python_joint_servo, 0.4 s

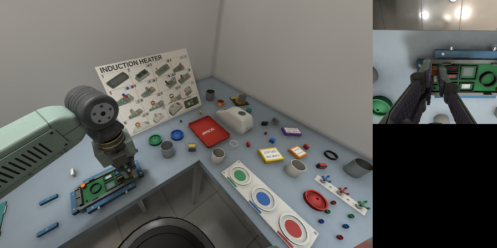R joints -88 104 64 138 61 96 -70, 498 73 61, 0 0 -100, -27 96 0, 9. Torso joints 583. Base. Camera 234 -27 467, 69 -24 -68, -32 -95 0
arm.servo_j([-1.542, 1.815, 1.117, 2.411, 1.067, 1.678, -1.221])
arm.gripper.move(0.009)
torso.move(0.583)
base.move(0.000, 0.000, 0.000)

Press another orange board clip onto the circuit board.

arm.servo_j([-1.541, 1.812, 1.126, 2.410, 1.077, 1.675, -1.219])
arm.gripper.move(0.000)
